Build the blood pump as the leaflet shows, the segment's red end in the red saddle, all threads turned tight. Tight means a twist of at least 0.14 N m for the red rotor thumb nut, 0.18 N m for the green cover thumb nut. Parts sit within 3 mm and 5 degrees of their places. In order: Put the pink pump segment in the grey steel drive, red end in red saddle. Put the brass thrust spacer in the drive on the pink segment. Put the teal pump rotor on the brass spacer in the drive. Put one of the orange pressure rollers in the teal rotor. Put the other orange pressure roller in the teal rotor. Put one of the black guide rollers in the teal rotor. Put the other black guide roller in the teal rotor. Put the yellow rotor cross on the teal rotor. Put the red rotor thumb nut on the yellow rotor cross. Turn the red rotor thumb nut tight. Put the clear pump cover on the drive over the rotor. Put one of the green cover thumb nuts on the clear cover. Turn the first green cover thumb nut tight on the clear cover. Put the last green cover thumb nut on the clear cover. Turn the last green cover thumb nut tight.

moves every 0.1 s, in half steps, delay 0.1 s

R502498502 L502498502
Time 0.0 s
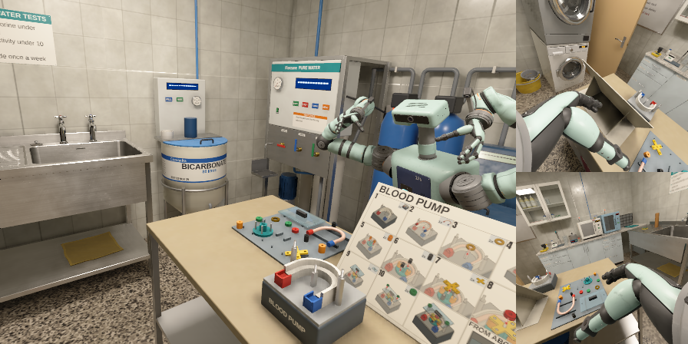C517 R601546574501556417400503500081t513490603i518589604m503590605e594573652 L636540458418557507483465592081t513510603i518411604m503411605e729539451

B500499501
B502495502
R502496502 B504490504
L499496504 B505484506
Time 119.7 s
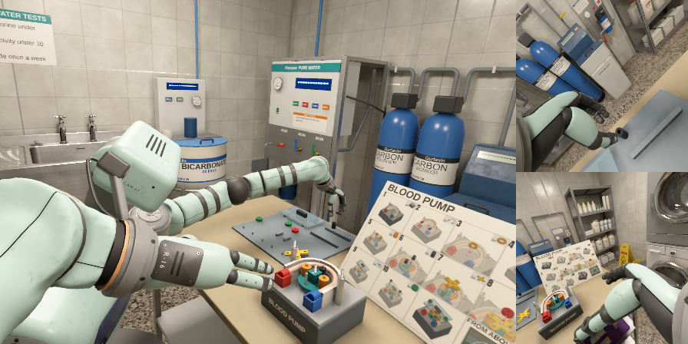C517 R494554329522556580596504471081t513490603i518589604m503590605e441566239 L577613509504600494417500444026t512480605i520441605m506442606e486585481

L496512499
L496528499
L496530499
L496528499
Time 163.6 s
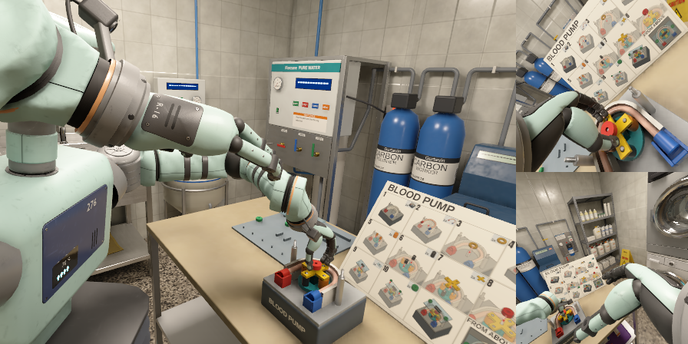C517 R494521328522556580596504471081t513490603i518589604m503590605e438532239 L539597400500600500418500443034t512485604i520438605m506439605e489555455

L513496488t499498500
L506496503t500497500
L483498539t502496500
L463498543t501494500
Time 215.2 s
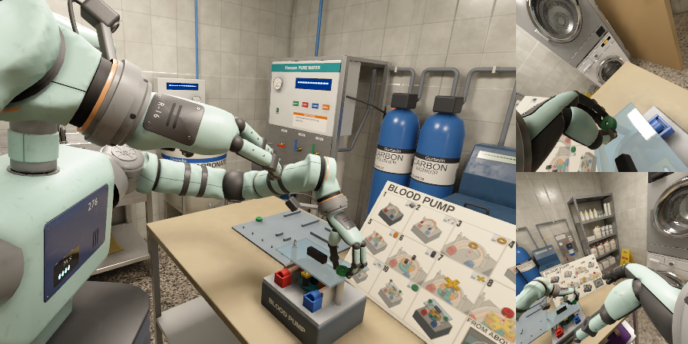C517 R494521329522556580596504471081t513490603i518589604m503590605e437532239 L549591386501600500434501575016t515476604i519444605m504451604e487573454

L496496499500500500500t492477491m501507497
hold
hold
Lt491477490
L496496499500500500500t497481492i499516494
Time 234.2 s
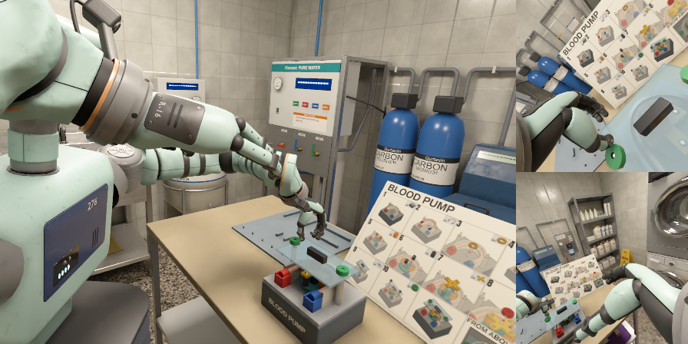C517 R494522329522556580596504471081t513490603i518589604m503590605e438532239 L536590414500600500418500443024t510475603i520439605m505438605e483554467

L455496510t503507501
L472496518t500507501
Lt496506501e497508504
Lt495503501
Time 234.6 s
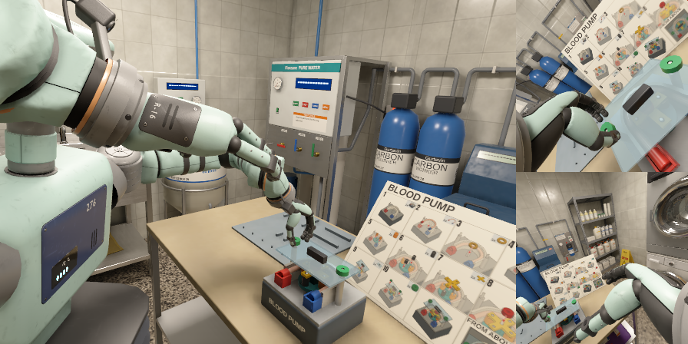C517 R493521328522556580596503471081t513490603i518589604m503590605e437532239 L529590413500600500418501443032t518483604i520439605m505438605e481553469

Lt496501500
L498498500t497499500
hold
L497496510t498498500
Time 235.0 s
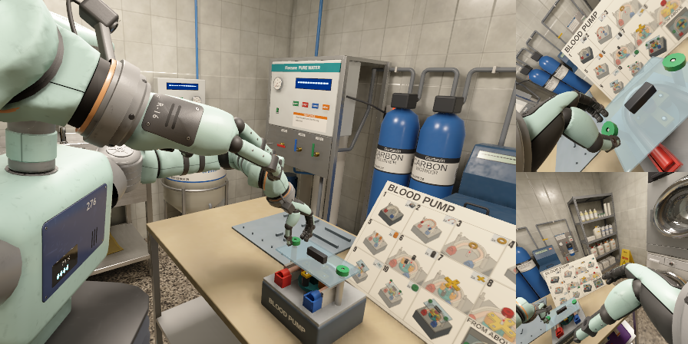C517 R494521328522556580596504471081t513490603i518589604m503590605e437532239 L529590414500600500418500443035t513486605i520439605m505438605e481553470

L496496529t498498500
L507498537t499497499
L527498533t499494499
L540498511
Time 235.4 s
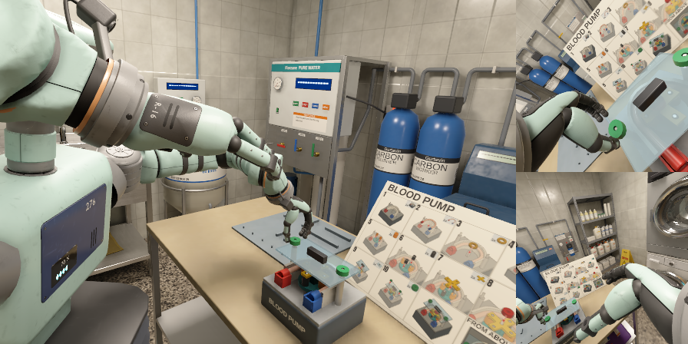C517 R493521328522556580596503471081t513490603i518589604m503590605e437532239 L530590419500600500418500443036t510487605i520439605m505438605e478555473

L540498479t503494500
L518498457e529510460
L487498451t503499500
L464496469t502501500
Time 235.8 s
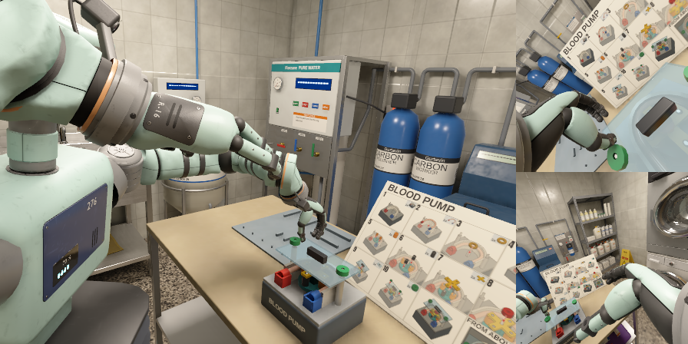C517 R494522328522556580596504471081t513490603i518589604m503590605e438532239 L536591414499600500418500443028t512479604i520439605m505438605e483556467

L454494502t501504500
L469496512t500504500
L498498498t497503500
L503498508t496501500
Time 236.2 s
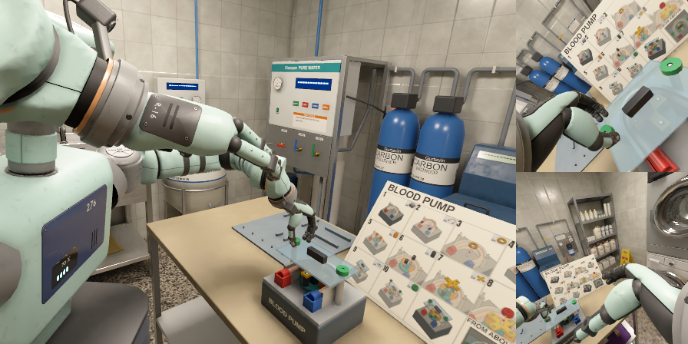C517 R493521328522556580596503471081t513490603i518589604m503590605e438532239 L530590412500600500418501443032t516483604i520439605m505438605e483553468

L483498541
L463498543t497499500
L453498512t495495500
L472498471t498497500
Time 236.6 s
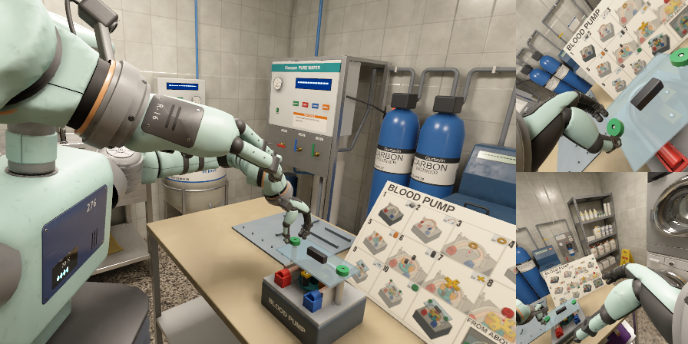C517 R494521328522556580596504471081t513490603i518589604m503590605e438532239 L526590417500600500418500443034t513485604i520439605m505438605e478551474

L512498442t500499500e537484447
L538498451
L539496489t501500500
L518496532m501503500
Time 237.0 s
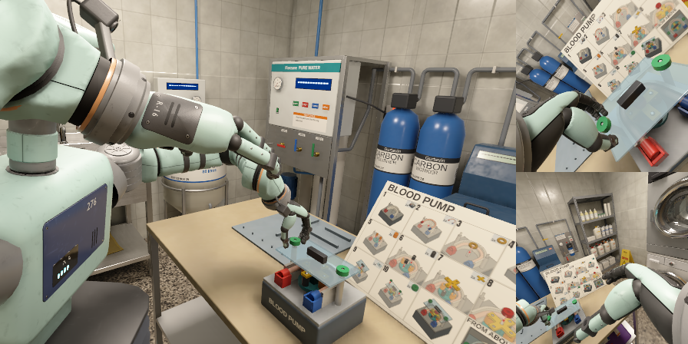C517 R494521328522556580596504471081t513490603i518589604m503590605e438532239 L529590409500600501418500443033t512483605i520438605m505437605e483550466

L484496563
L462496549
L453498510t496494499
L476500469
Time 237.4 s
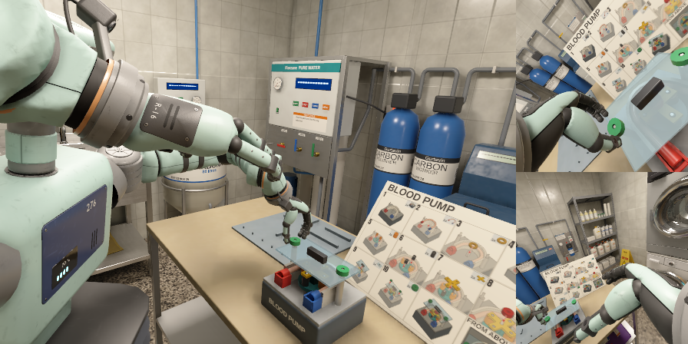C517 R493521328522556580596503471081t513490603i518589604m503590605e438532239 L525590418500600500418500443034t513485605i520439605m506439605e478549473

L514498440t500499500m500499500e538504449
L536496453
L537498491
L516498532m500503499
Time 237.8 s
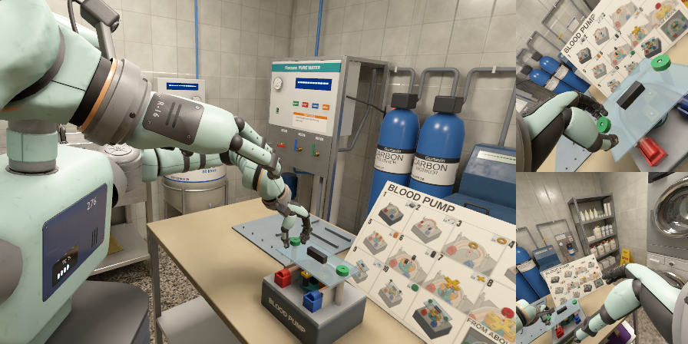C517 R494522328522556580596504471081t513490603i518589604m503590605e437532239 L529590409500600500418500443033t513483604i520438605m506437606e483550466

L486496560m500501500
L462496549
L455498510t496495499
L476500469
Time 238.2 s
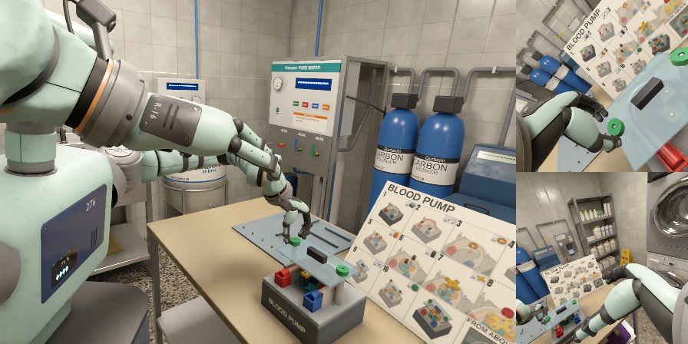C517 R493521328522556580596503471081t513490603i518589604m503590605e437532239 L525590418500600500418500443034t513485605i520439605m506438605e478549473

L514498440e538506451
L527496444
L514496468
Lm500505499
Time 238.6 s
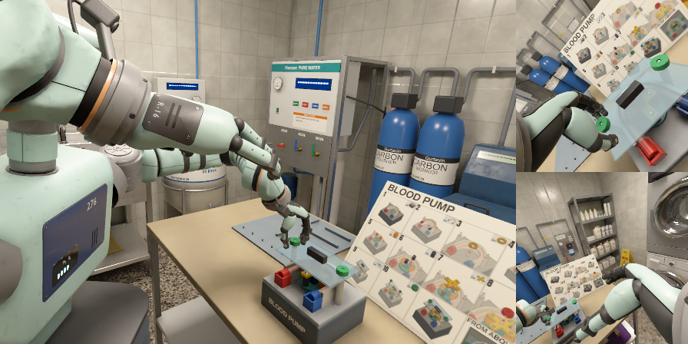C517 R494521329522556580596504471081t513490603i518589604m503590605e438532239 L527591409500600500418500443034t512483604i520438605m505434606e484549466

hold
Lm500503499
hold
L501498504
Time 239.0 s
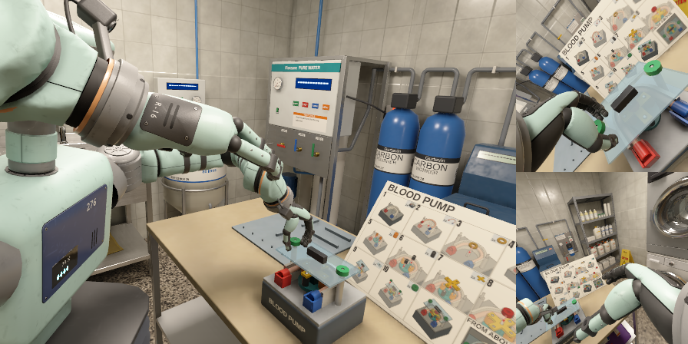C517 R494521328522556580596503471081t513490603i518589604m503590605e437532239 L527590407500600500418500443033t512483604i520439605m506437606e484549465

L512498517m499504498
L521496534m499503499
L503496552m499500500
L476498560m500498501
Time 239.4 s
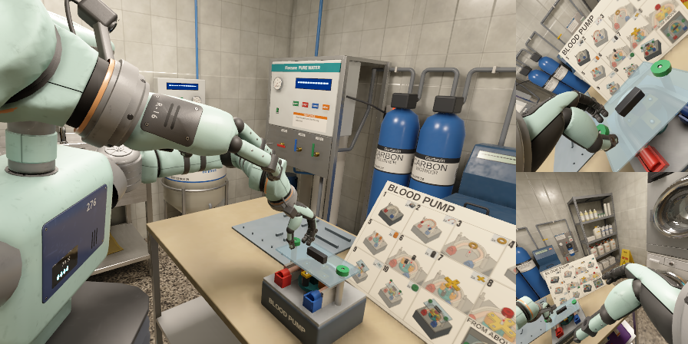C517 R494521328522556580596504471081t513490603i518589604m503590605e437532239 L530590412500600500418500443031t513483604i520439605m505440604e481551469

L458498530t497497500
L458498489
L492498455
L528498440e541506442
